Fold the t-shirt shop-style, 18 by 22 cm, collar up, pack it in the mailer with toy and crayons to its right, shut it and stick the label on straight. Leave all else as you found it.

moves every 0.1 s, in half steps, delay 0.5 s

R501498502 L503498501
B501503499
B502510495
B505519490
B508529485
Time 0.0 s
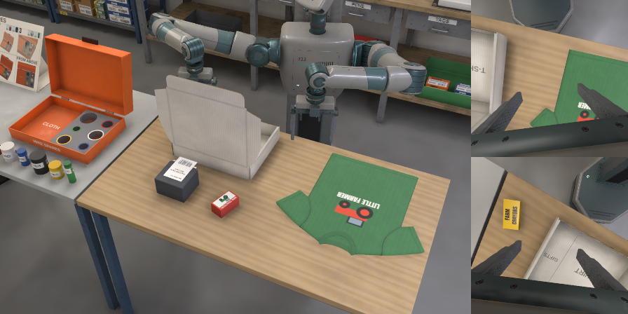C541 R454815690500600500599500489128e415762764 L561806625500600500599500489128e643753641

R507496501 B510538481
B512546476
B514553472
B516559469
B518563468
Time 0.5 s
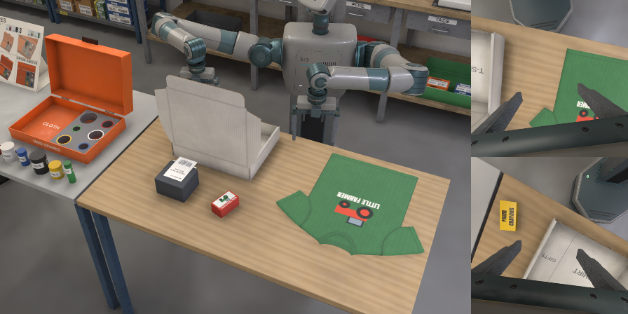C541 R457816691500600500599500487128e419762765 L563806623500600500599500487128e645753638

B519566466
B519568465
B519568465
L502498504 B518566466
B518563467
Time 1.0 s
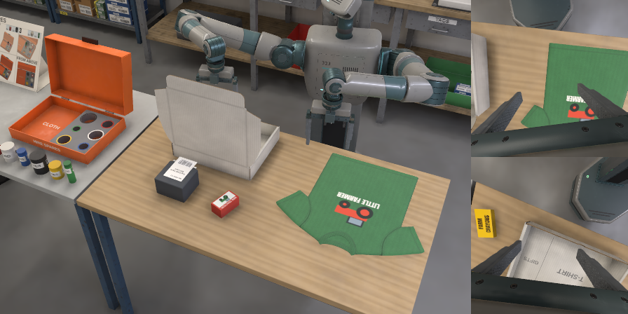C541 R474816692500600500598500478128e443762770 L574806616500600500598500478128e658753623

B516559469
B515553472
B512546476
B510539480
B508530485
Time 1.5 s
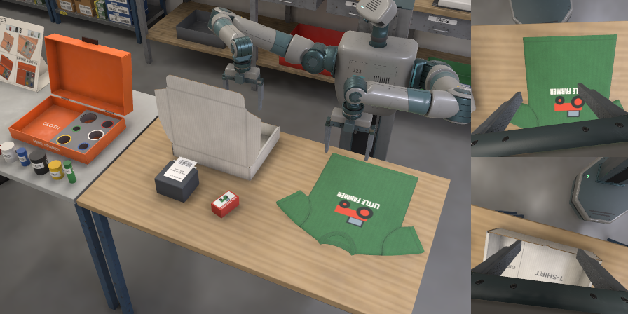C541 R502815691500600500594500465128e478762772 L590806601500600500594500465128e672753599

B506521490
B503511495
hold
hold
hold
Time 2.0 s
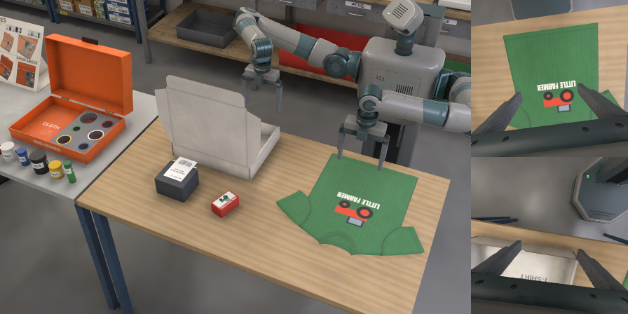C541 R519815688500600500590500457128e505763771 L599806591500600500590500457128e681753580

hold
hold
hold
hold
hold
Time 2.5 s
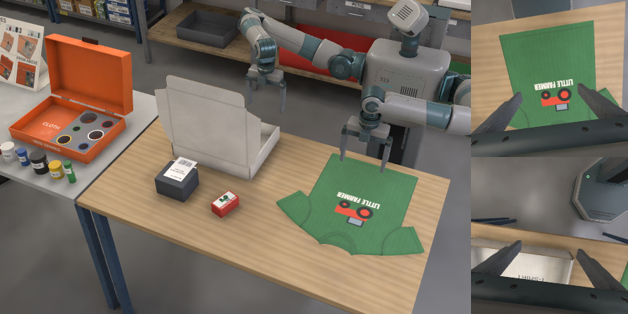C541 R521816687500600500589500455128e510763770 L600806589500600500589500455128e683753576

R503494501 L503494501
R503480501e499480498 L503482501e497486499
R503462501e499462498 L503464501e497468499
R503444501e499446498 L503444501e498448501
R503432503e501434497 L503432501e496440502
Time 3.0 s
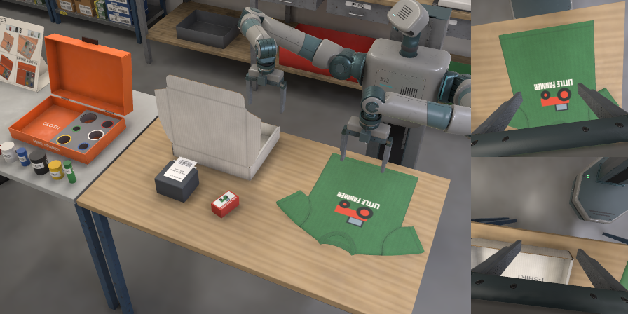C541 R522816687500600500590500455128e510762770 L600806589500600500590500455128e683753576

R503428501e504430498 L503428501e497438503
R503434501e504434498 L503434501e496442502
R503442501e501442497 L503442501e496446502
R503446501e499446498 L503446501e497450499
R503444501e499446498 L503444501e497448499
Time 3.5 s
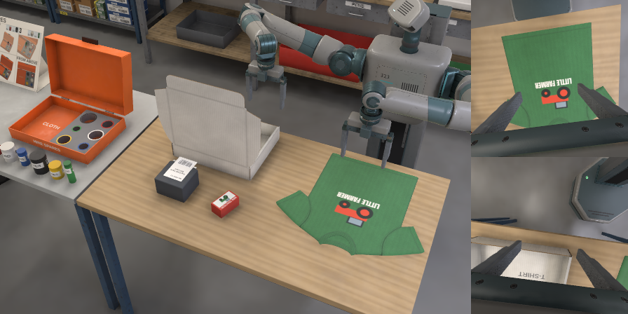C541 R522810687500600500589500455128e510758770 L600800589500600500590500455128e683749576

R503446501e499446498 L503446501e497448499
R503454501e497454497 L504456500e498452496
Re497468497 L504472500
hold
hold
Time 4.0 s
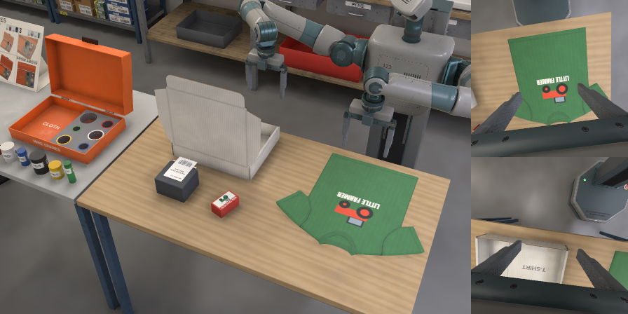C541 R522797687500600500589500455128e511745770 L600788589500600500590500455128e683737576

hold
hold
R503496503
R503496503
hold
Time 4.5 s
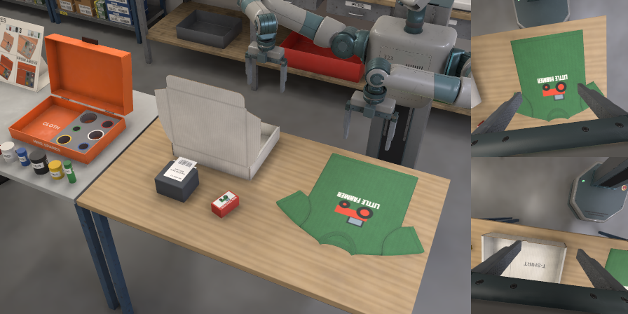C541 R522791687500600500590500455128e510737770 L600781589500600500590500455128e683728576

R503498501500502500500
R503502501499504498500
R504506500498508496500
R506512499498514495500
R506518499496518495500
R510522498495522494500e494534505
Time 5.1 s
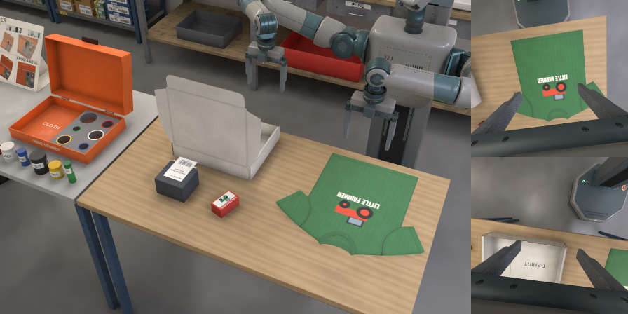C541 R522791687500600500589500455128e510737770 L600781589500600500590500455128e683728576

R512528497496526491500
R515530493495530489500
R519536489496532486500
R523540483495536485500e488562492
R528542479497538484500e485566487
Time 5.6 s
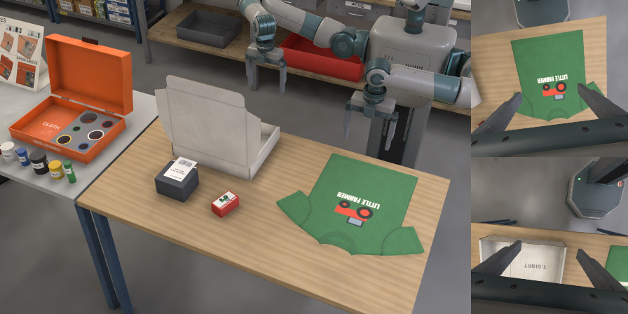C541 R522792687503600499586497450128e509741770 L600781589500600500590500455128e683728576

R533544472498538481500e483574477
R539544465498538481500e482580471
R545546460500540480500e480584461 Le494502501
R551544453502540479500e478584453
R559542447503540479500e480582441
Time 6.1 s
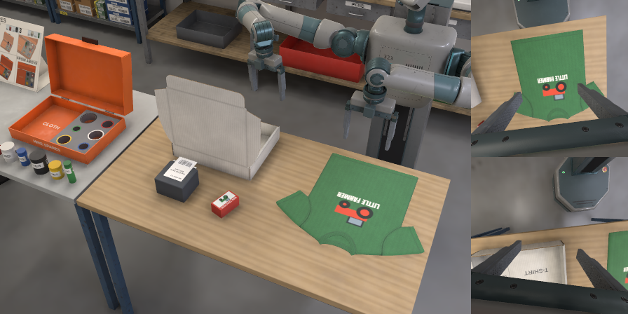C541 R524799685509599495575490435128e508751771 L600781589500600500590500455128e683728576

R567538439505538478500e479580426
R571534435506536480500e481572419 L503498501
R577530432509534481500e482564412
R580524430510534484500e483554400
R585518431513532485500e485544395
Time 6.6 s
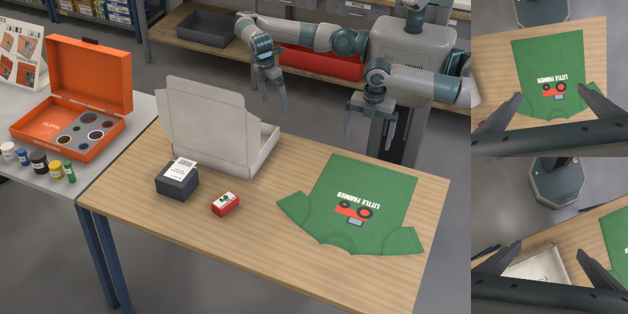C541 R531808679520598490553481417128e504765766 L600781589500600500590500455128e683728576

R590514432515530489500e487532385
R591510434516530491500e492520381
R591506439515528495500e495508377
R589502444517528499500e498498376
R587500449516526501500e502486378
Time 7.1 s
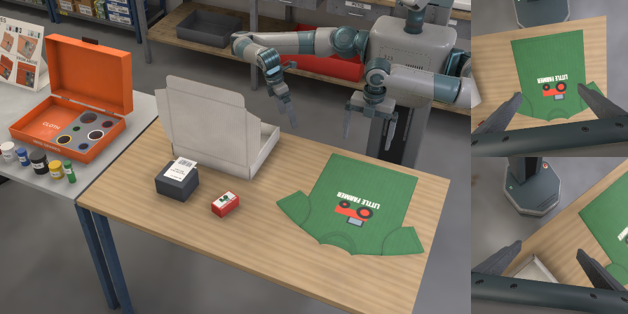C541 R545816664531594488524480405128e500780749 L600781589500600500590500455128e683728576

R583498456516526506500e506476378
R577498461515524509500e510466383
R571498468514524511500e515456388
R562498472513524514500e518450395
R555498477512524517500e522444400
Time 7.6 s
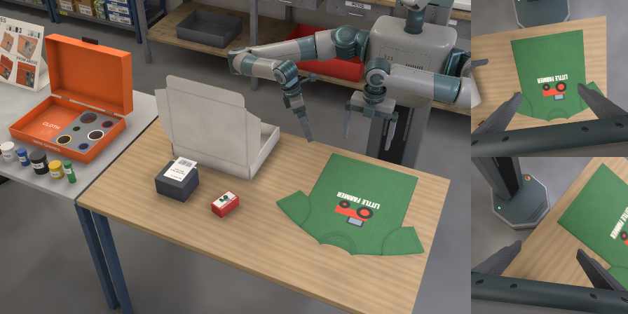C541 R563819651534594492503490401128e498784725 L600781589500600500590500455128e683728576

R549496482510524517500e526440407
R542498485508522518500e524438419
R534498489506522519500e526440427 Le497506499
R526498490505520520500e528442432
R521498493504520518500e530444440
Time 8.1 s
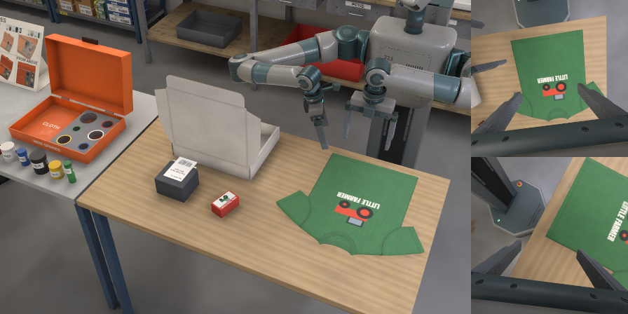C541 R578819643528596497485501401128e500777701 L600781589500600500590500455128e683728576

R517498494504518518500e525446449
R514498496503516516500e524452456
R509498496500514515500e521460464
R505498498500512513500e518466472
R504498498500510509500
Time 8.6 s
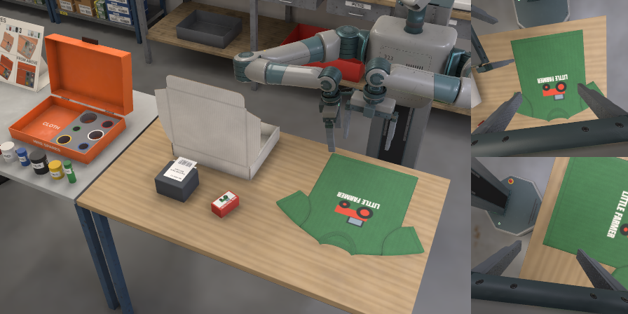C541 R586819639515599499469504405128e505764684 L600781589500600500589500455128e683728576

R504498500501506506500e509478487
R503498501500504504500
hold
hold
hold
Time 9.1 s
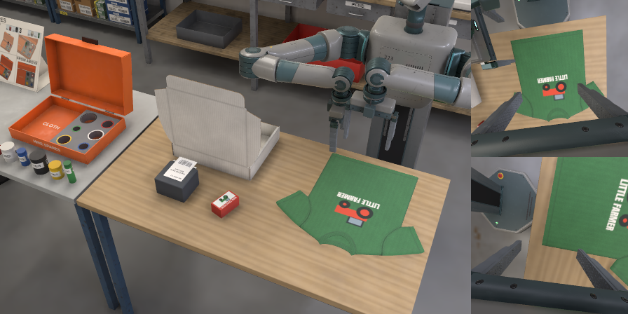C541 R588819638503600500458501409128e510755675 L600781589500600500590500455128e683728576

hold
hold
hold
R505496502
hold
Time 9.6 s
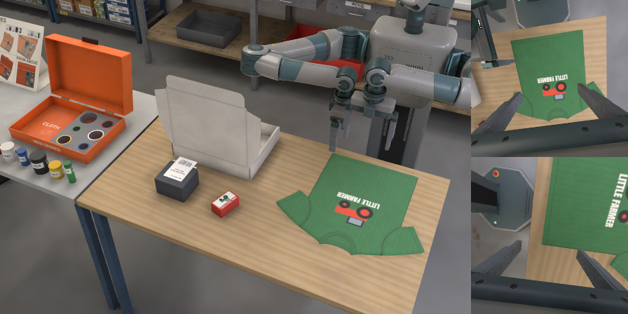C541 R588819638500600500455500410128e511751673 L600781589500600500590500455128e683728576

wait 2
R503500501500500500493 L505500502500498500493
R503502501 L519514509500486500500
R503506501500500500494 L537530514500472500487
R503508501 L550542517500460500500
R503508501500500500494 L555546519500454500494
R503508501 L557546518500454500500
R501508502500500500493 L557546520500454500493
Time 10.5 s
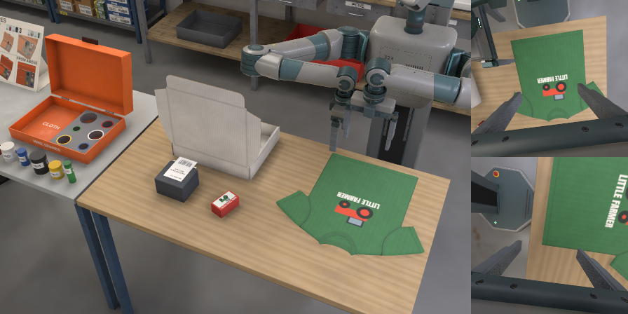C541 R588819638500600500455500410121e512751673 L600781589500600500590500456128e683728576

R501508502 L557546520500454500500e551510488
R503508501500500500494 L557548520500454500493
R503508501 L556546521501454502500
R503510501500500500493 L556548521502454499494
R501510502 L556546521503454501500
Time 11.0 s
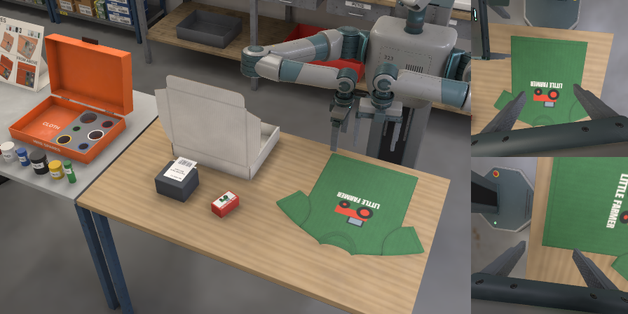C541 R588821638500600500455500410109e512752673 L609789591500600500598500479109e691731573

R501510502500500500494 L557548520502454499494
R501508502 L557548518500454500500
R503508501498500501493 L557548520500454500493
R503508501 L556548521500454500500e542512496
R501508502500500500494 L556548521500454500493
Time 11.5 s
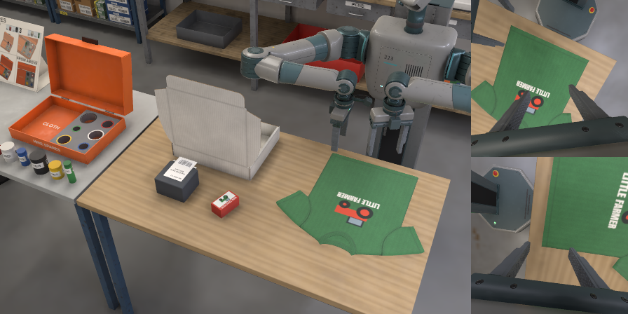C541 R589823638500600500455500410089e511754673 L620799595500600499599500512089e701733571

R501508502 L555546519500454500500
R501508502500500500493 L555546519502454499494
R501510502 L555548519502454499500
R501510502500500500494 L556548521502454499493
R501510502 L556548521500454500500
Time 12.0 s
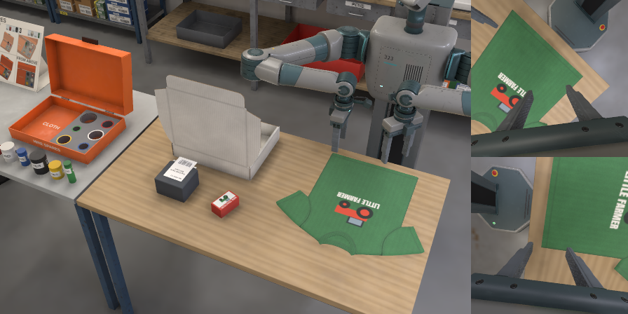C541 R589825638500600500455500410076e511755673 L631809599500600500590500543076e710736569

R500508500500500500493 L557546520500454500494
R501508502 L556546521500454500500
R501508502 L553544520500456500500e539524500
R501506502 L538532516500468500500e529514500
L522518510500482500500
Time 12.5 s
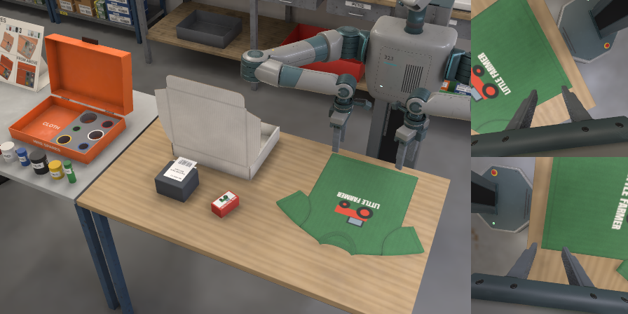C541 R589827638500600500455500410057e511757673 L641818602500600500574500567056e719740569

hold
hold
hold
hold
hold
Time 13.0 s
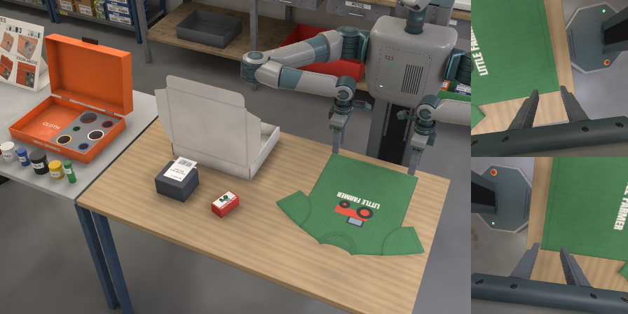C541 R588829638501600500455500410050e511759673 L652828605500600500549500587050e727744568

hold
L501496502
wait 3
R497516499 L499518498
R495534498 L496536495
R491548495 L495548494
R491550495 L493548494
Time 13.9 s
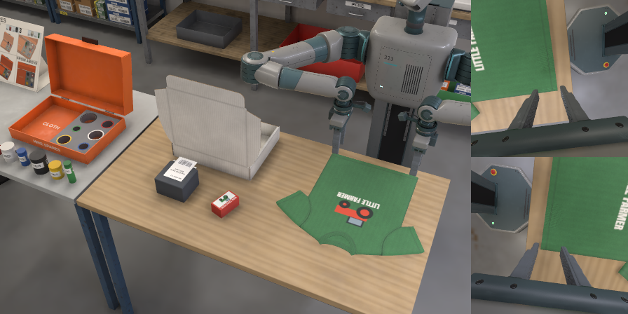C541 R588829638501600500455500410050e511759673 L653829606500600500545500590050e727744569

R494542496 L496542495
R497534499e499518498 L497534499
R498526501 L500526500
R500520500 L500520500
R501516502 L500514500
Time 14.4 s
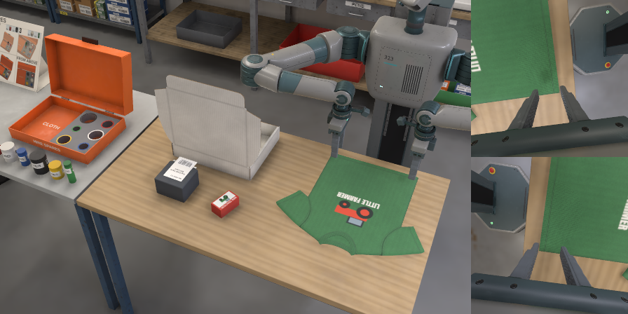C541 R587835637500600500455501410050e511762673 L653834605500600500545500590050e726748568

R501512502 L498512501
R501510502 L499510503
R500508500 L501508502
L501506502
R501506502
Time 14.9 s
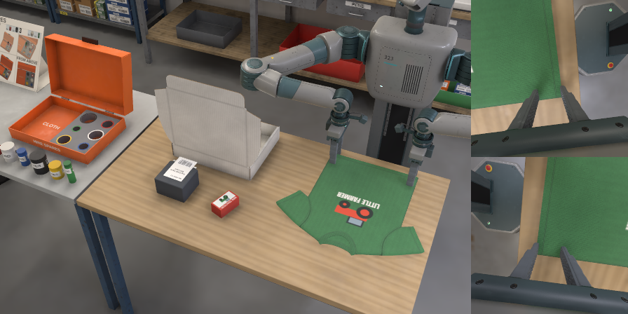C541 R587841637500600500455500410050e510766673 L652841605500600500545500590050e725753567

hold
hold
L501504502
hold
R500506500500500500492 L501504502500500500492
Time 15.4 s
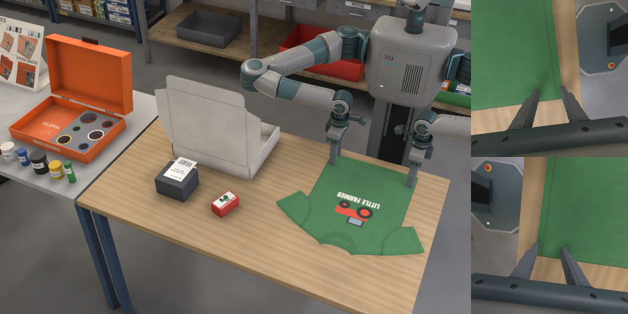C541 R587843637501600500456500410050e510767673 L652843605500600500545500590050e725754567

R500504500
R501504502500500500493 L501502502500500500493
hold
R501504502
hold
R501504502499500503494 L501502502498500501494
hold
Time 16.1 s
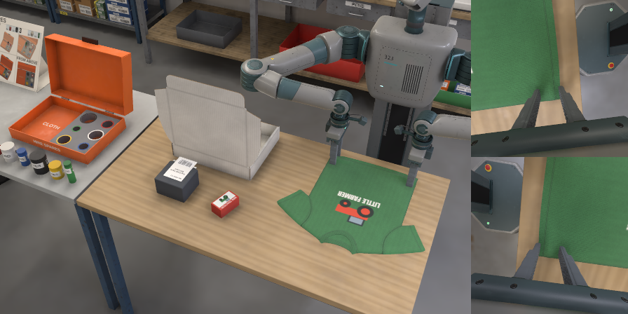C541 R587843637501600500456500410036e510767673 L652843605500600500545500590036e725755567

hold
R501504502500500500500
R501504502500500500492 L500502500500500500493
hold
hold
hold
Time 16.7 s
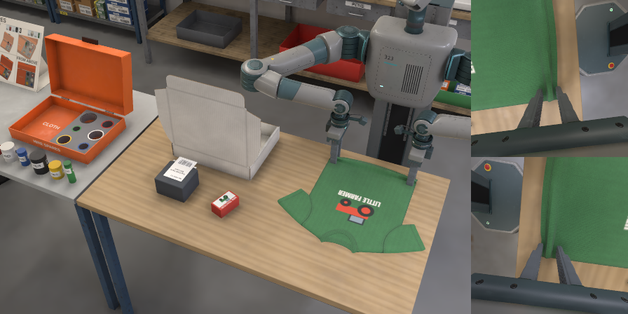C541 R587843637500600500456500410030e511767673 L652843605500600500545500590030e725755567

R500504500500500500494 L500502500500500500494
hold
hold
hold
R501504502500500500493 L501502502500500500492
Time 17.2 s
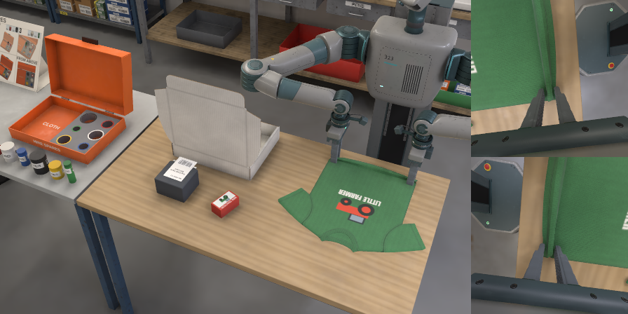C541 R587843637500600500456500410023e511767673 L652842605500600500545500590023e725755567

hold
hold
hold
R500504500500500500495 L503502501498500501496
hold
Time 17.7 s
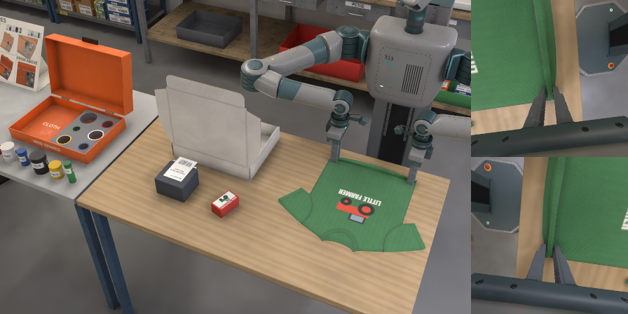C541 R587843637500600500456500410012e511767673 L652842605500600500545500590011e725755567

hold
hold
hold
hold
hold
hold
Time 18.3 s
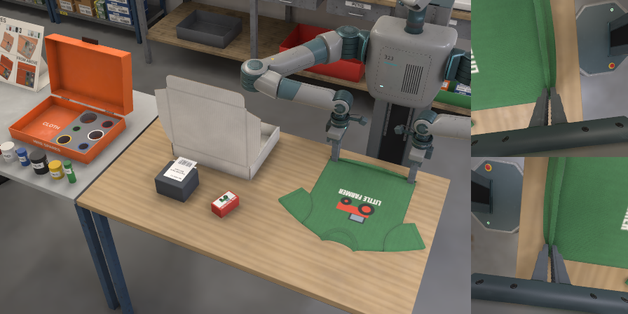C541 R587843637500600500456501410007e511767673 L652842605499600500545501590006e725755567

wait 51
R498492501 L500490500
R497480499 L499478498
R498466496 L498464496500500500490e500472504
R499454498 L499456498e502464505
R500448500 L500450500
R499444498498500501500 L500446500
R499440498496500502500 L499440498498500501500
R499436498495500502500 L499434498496500500500
R499426498495500502500 L499426498494500501500
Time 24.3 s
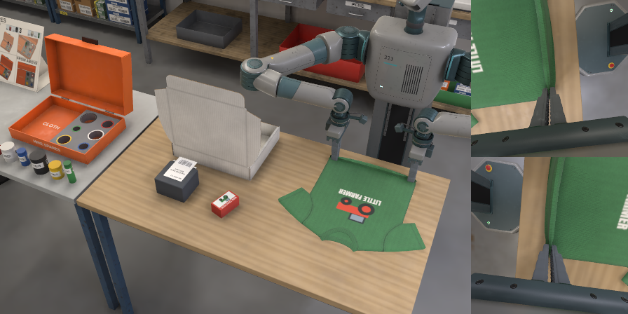C541 R586839636500600500456501410006e511766673 L652839604499600500545500590004e725753567

R499420498494500505500 L499420498493500503500
R499412498494500505500e505438506 L499412498493500503500e512442517
R499408498494500505500e506434508 L501408497493500503500e515440519
R499404498493500503500e506432513 L501404497493500503500e514438522
R499402498493500503500 L499402498493500503500e514442522
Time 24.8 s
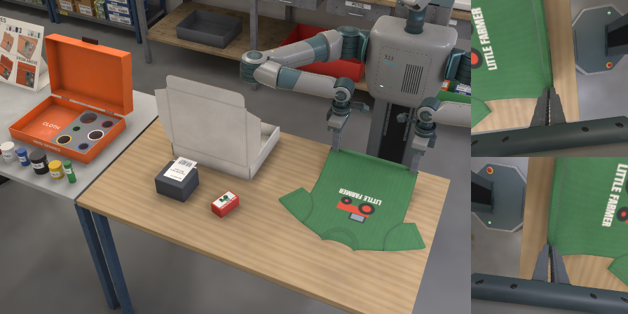C541 R586828636500600498456498410006e510759674 L651828603499600498545502589004e727745568

R499402498493500503500 L499402498493500503500e513446523
R499404498493500503500 L499404498493500503500e513446525
R499408498494500505500 L500408500493500503500
R500412500494500505500 L500412500493500503500
R501418502494500505500 L500418500493498503500
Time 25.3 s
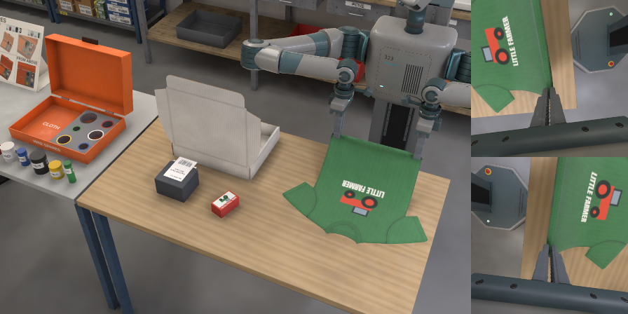C541 R586810635497600493456493411006e511746675 L651810603496600493545508589004e730733572

R501422502493500503500 L501420502493500503500
R501422502493500503500 L501422502493500503500
R502424504493500503500 L502424504493500503500e509458524
R502424505493500503500 L502426505493500503500
R502426505493500503500 L503426507493500503500
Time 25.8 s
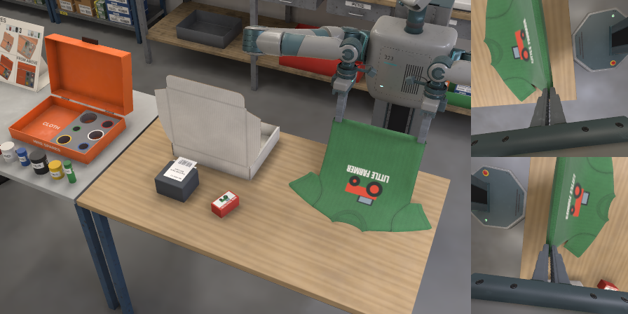C541 R585793634494599489456487411006e513734678 L651793602494599489544513589004e733722577

R503428507493500503500e514458516 L503428507493500503500
R503432507494500505500e515456518 L503430507493500503500
R504434509494500505500 L504434509491500504500
R504436509494500505500 L504436509491500504500
R504438509491500504500 L506440508490500502500
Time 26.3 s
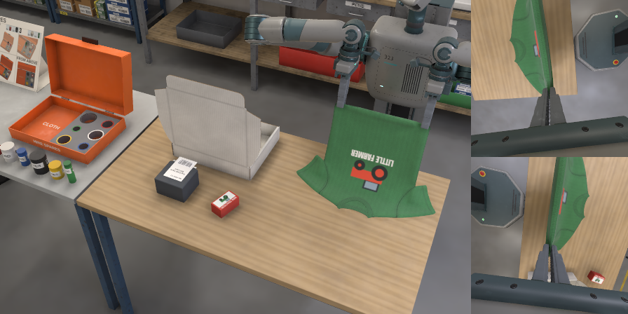C541 R585777634492598484456482412006e515725681 L651777602492598484544518588004e735714582

R504442509491500504500 L504442509493498503500
R505446511 L504446509495498502500
R505448511495500502500e513460523 L505448511495500502500e507474521
R506450513495500502500e516452535 L508450512495500502500
R506452513e516454535 L508450512495500502500
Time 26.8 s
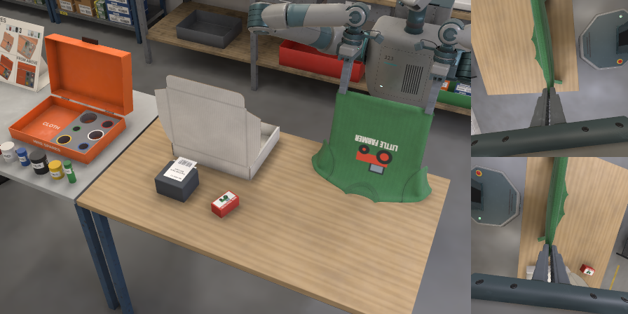C541 R586762636489597478457476413006e518716685 L652762604489597478543525587004e737707586

R507454515495500502500 L507454515495500502500
R507456515 L507456515495500502500
R507458515495500502500 L507460515495500502500
R508460514 L507460515
R509464516495500502500e513476518 L507462516495500502500
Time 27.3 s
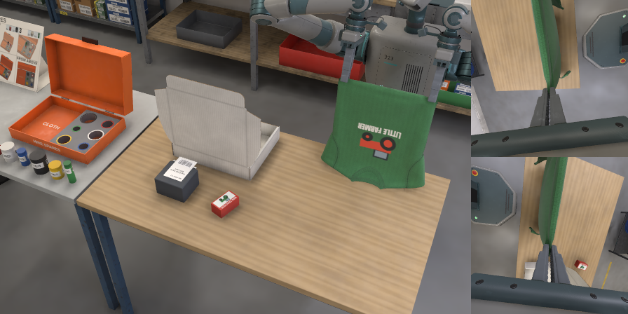C541 R587753637487596475458472414006e521708689 L652753605487596475543529586004e738702591

R508466518e515472524 L510466517
R506476513496500502500
L504486509
hold
R501498502
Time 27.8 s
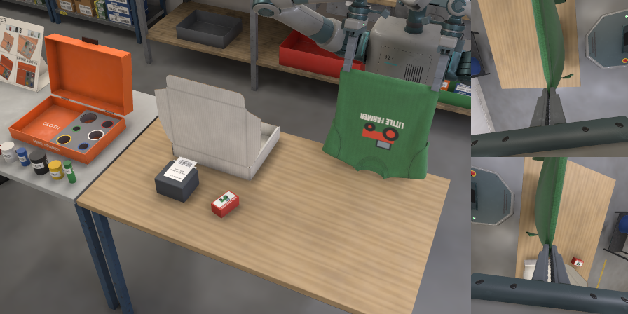C541 R588744640486595471458468415006e524702693 L654743608485595471542532585004e739698594

hold
hold
L502498504498500501500
hold
hold
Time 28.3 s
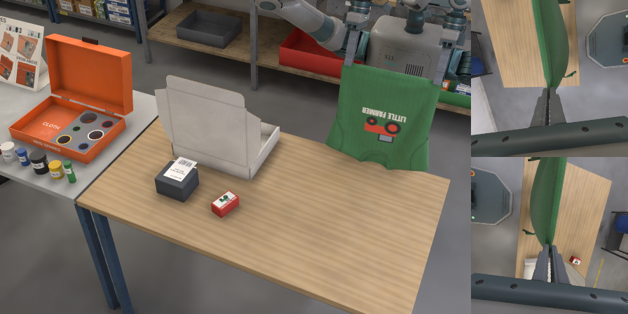C541 R589740641485594469458466416006e525699697 L654740609485594470542534584004e740696596

R499498503
hold
hold
R502498504
hold
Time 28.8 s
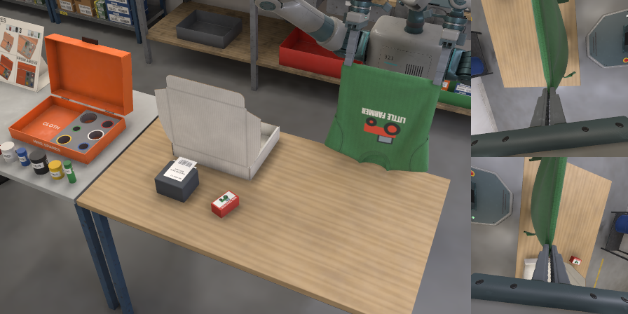C541 R589740642485594469458466416006e525699697 L654740610485594469542534584004e740695596

hold
hold
hold
hold
hold
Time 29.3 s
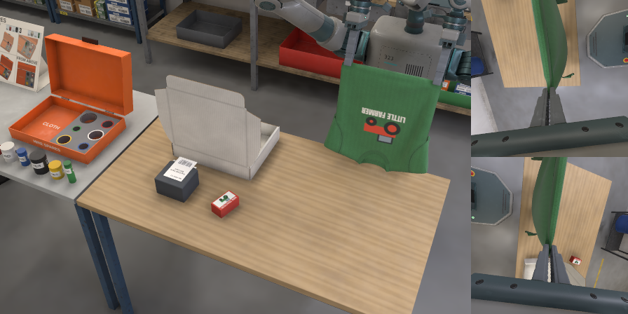C541 R589740642485594469458466416006e525699697 L654740610485594469542534584004e740695596

hold
hold
hold
hold
hold
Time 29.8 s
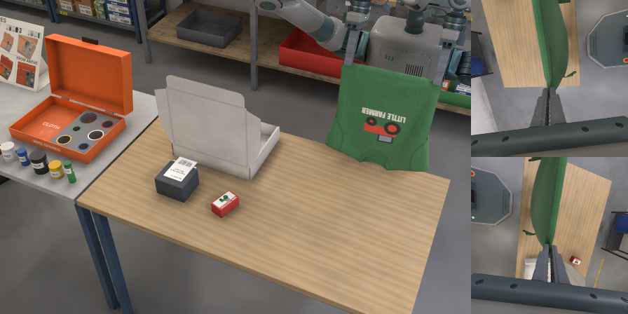C541 R589740642485594469458466416006e525699697 L654740609485594469542534584004e740695596

hold
hold
hold
hold
hold
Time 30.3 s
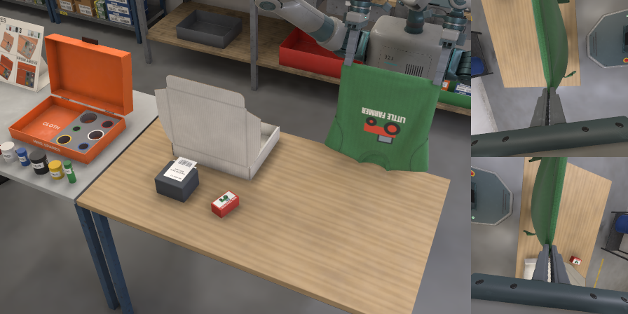C541 R589740642485594469458466416006e525699697 L654740609485594469542534584004e740695596

R502498505 L502498504
R507500516502500499500 L509500516502500499500
R514500531504500498500 L516500530504500498500
R518502540 L520502539504500498500
R520504539505500498500 L520504539505500498500
R518506534505500498500 L518506534505500498500
R514506526507500497500 L512506527507500497500
